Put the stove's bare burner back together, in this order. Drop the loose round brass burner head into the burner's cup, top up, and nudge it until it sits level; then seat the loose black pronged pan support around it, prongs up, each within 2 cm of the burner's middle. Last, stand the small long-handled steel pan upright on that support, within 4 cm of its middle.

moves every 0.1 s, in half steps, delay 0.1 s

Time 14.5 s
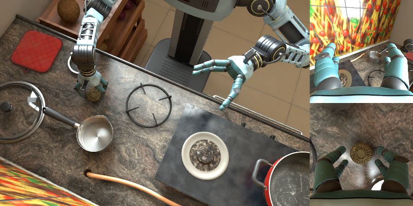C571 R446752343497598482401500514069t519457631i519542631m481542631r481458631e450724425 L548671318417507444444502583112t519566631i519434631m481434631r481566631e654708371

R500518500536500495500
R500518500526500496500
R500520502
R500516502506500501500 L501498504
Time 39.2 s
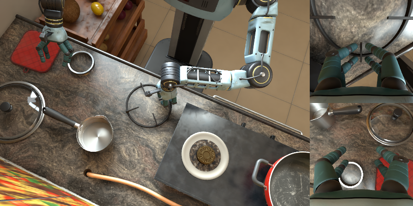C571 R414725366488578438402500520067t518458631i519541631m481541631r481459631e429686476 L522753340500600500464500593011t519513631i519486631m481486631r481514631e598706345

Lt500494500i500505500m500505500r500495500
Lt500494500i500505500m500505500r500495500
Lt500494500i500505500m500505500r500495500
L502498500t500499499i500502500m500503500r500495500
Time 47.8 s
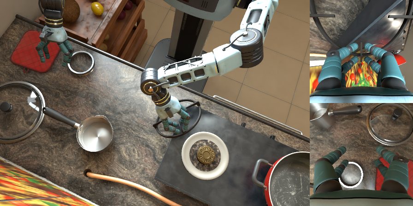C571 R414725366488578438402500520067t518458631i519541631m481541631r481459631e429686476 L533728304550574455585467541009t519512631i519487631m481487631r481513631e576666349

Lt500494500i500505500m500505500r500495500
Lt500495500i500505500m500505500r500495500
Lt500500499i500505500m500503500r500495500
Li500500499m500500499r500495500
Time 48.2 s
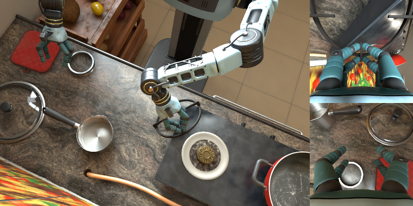C571 R414725366488578438402500520067t518458631i519541631m481541631r481459631e429686476 L533728304550574455585467541002t519509632i519491632m481490632r481508632e576666349

Lt500488495i500514493m500515493r500487494
Lt500479489i500527484m500527484r500475484
Lt500474485i500535475m500536475r500467475
Li500535475
Lr500469477
hold
L502494502
L502490502
L502484502
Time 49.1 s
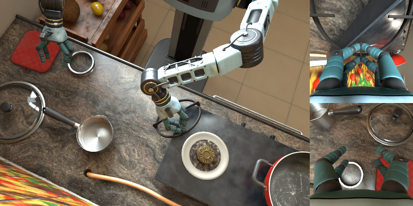C571 R414725366488578438402500520067t518458631i519541631m481541631r481459631e429686476 L533728304550574455585467540000t519505631i519492631m481492631r481506630e577666349

L504476501498498502500
L504470501501494504500
L504466501501492506500
L502466502501488506500
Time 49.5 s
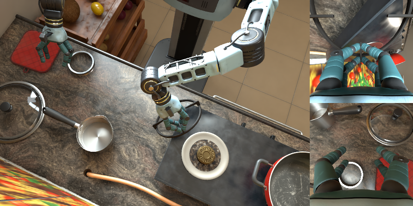C571 R414725366488578438402500520067t518458631i519541631m481541631r481459631e429686476 L533724304550574455585468542000t519505631i519492631m481492631r481506630e577664349

L502468502501488508500
L502472502501486508500
L502478502501488508500
L504484501501490506500
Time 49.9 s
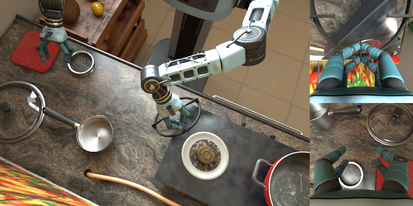C571 R414725366488578438402500520067t518458631i519541631m481541631r481459631e429686476 L533720304550577459583472548000t519505631i519492631m481492631r481506630e578663349

L502490502501494504500
hold
hold
hold
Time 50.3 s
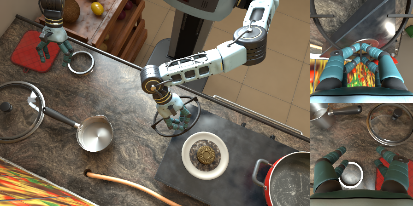C571 R414725366488578438402500520067t518458631i519541631m481541631r481459631e429686476 L533718304549578461582473551000t519505631i519492631m481492631r481506630e578663349

L508488499500498502500
L514478496500496502500
L523470490501490506500
L530470487502486510500
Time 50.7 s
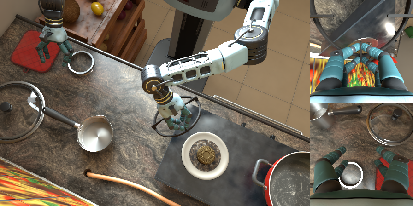C571 R414725366488578438402500520067t518458631i519541631m481541631r481459631e429686476 L534716303549578462581474553000t519505631i519492631m481492631r481506630e579662349

L536474484502478514500e525488494
L538478482502474516500e528490496
L540484482503468518500t500477486i500535474r500468476
L541488480501466520500
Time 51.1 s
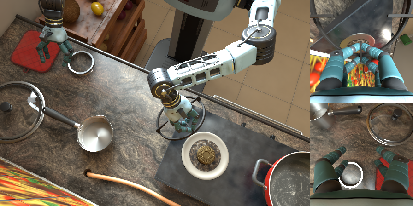C571 R414725366488578438402500520067t518458631i519541631m481541631r481459631e429686476 L540713300547582469575480563000t519505631i519492631m481492631r481506630e584660348

L541492480501464522500
L543494479502464524500
L543496479502462524500
L543498479501462522500
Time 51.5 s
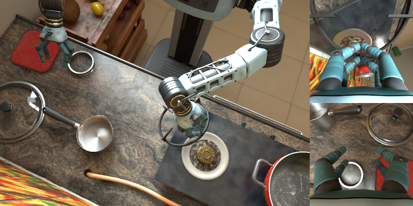C571 R414725366488578438402500520067t518458631i519541631m481541631r481459631e429686476 L546712296542588479563489577000t519505631i519492631m481492631r481506630e590661346

L541500480501462522500
L541500480501464522500
L543500479502464524500
L544498481502464524500
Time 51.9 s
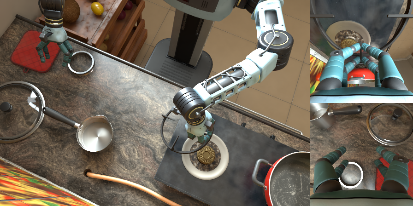C571 R414725366488578438402500520067t518458631i519541631m481541631r481459631e429686476 L552713293535593487546495589000t519505631i519492631m481492631r481506630e596662345

L544500481502464524500e538502496
L544500481502462524500
L543500479502462524500
L543500479502462524500
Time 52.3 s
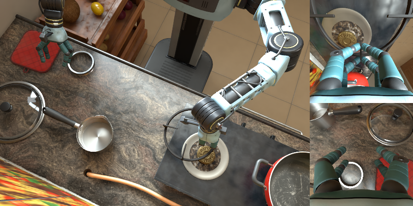C571 R414725366488578438402500520067t518458631i519541631m481541631r481459631e429686476 L559713290524597494526499596000t519505631i519492631m481492631r481506630e603663344

L541500480500464524500
L542502481500464524500
L544504481500464524500
L546508481501464522500
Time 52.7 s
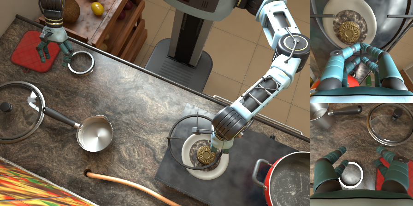C571 R414725366488578438402500520067t518458631i519541631m481541631r481459631e429686476 L565714286512599498506501600000t519505631i519492631m481492631r481506630e610664344

L549514478501466522500
L549522476501470520500
L545530479500478514500t500478487m500535475
L536538484499486508500
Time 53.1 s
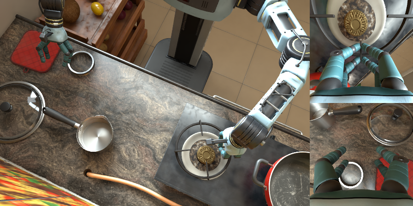C571 R414725366488578438402500520067t518458631i519541631m481541631r481459631e429686476 L572717282501600500488500599000t519505631i519492631m481492631r481506630e617668344

L523540490
L512534496
L504522499
L502510502
